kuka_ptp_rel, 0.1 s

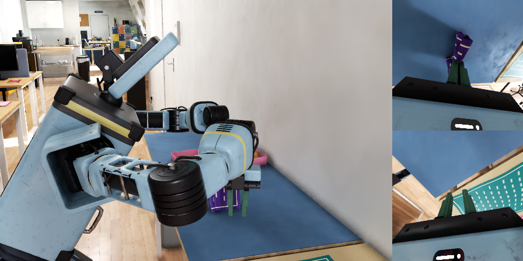R joints 136 65 -93 120 100 -96 -14, 438 -308 126, -1 -1 -100, 94 -35 0, 24. L joints 113 17 -73 100 86 -91 81, 478 -18 101, 0 -26 -96, 1 -96 26, 2. Torso joints 332. Base. Camera 129 -1171 589, 22 94 -26, 97 -23 -1

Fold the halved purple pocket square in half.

L: PTP_REL {A1 -2.60, A2 3.80, A3 1.38, A4 2.53, A5 -0.12, A6 2.79, A7 -1.95}
L: GRIP(3.1)
